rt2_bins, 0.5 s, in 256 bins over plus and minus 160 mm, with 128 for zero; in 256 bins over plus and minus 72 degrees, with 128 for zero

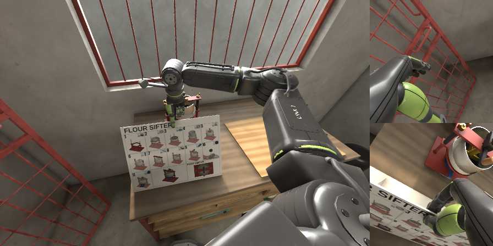R 491 -204 251, -43 18 -89, 81 -35 -47, 0, tips 15 39 124, 20 50 125, 7 51 126, -10 43 56, -22 41 51. L 375 345 415, 1 0 -100, -98 -17 -1, 96, tips 15 12 123, 21 -106 124, 4 -106 125, -13 -107 122, -28 -104 102. Base. Head -29 42. Camera 96 -40 641, 65 -36 -67, -49 -87 0

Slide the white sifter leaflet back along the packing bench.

0 128 128 128 128 128 128 193 122 96 139 128 152 133 130 153 135 128 126 130 128 127 129 128 128 128 128 128 128 0 128 128 128 128 128 128 128 128 128 128 128 128 128 128 128 128 128 128 128 128
